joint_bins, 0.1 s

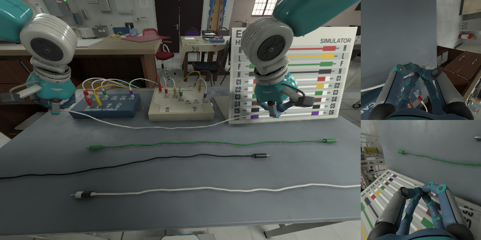R joints 95 38 -122 99 83 -79 31, 434 -303 936, 4 -61 -79, 65 62 -44, 3, tips 0 -4 122, 13 0 121, 0 12 121, -5 0 122. L joints 86 48 -112 96 70 -83 16, 472 363 937, 10 60 -79, -59 68 44, 1, tips 0 2 121, 12 0 122, 0 -13 122, -6 0 123. Torso joints 544. Base. Head -2 41. Camera 160 -4 1146, 75 -3 -66, -4 -100 0

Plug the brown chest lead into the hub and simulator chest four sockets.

128 128 128 128 128 128 128 0 128 128 128 128 128 128 128 128 128 128 128 128 128 128 128 128 128 128 128 0 128 128 128 128 128 128 128 128 128 128 128 128 128 128 128 128 128 128
